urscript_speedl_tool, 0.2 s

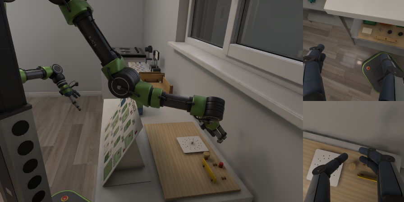R 320 501 751, 51 83 22, 48 -6 -87, 25, tips 0 -21 145, 12 21 146, -12 20 146. L -456 565 1184, 42 84 34, 36 19 -91, 126, tips 0 75 145, 12 -74 147, -12 -74 147. Base. Camera 1513, 2 41 91, 100 -5 0

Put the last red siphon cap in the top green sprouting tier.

speedl(in_tool([-0.019, 0.050, 0.020, -0.21, -0.13, 0.68]), a=5) # right
rq_move(205) # right
set_thumb([0.000, 0.000, 0.000]) # right
set_index([0.000, 0.000, 0.000]) # right
set_middle([0.000, 0.000, 0.000]) # right
speedl(in_tool([0.000, 0.000, 0.000, 0.00, 0.00, 0.00]), a=5) # left
rq_move(0) # left
set_thumb([0.000, 0.000, 0.000]) # left
set_index([0.000, 0.000, 0.000]) # left
set_middle([0.000, 0.000, 0.000]) # left
set_base([0.000, 0.000, 0.00])
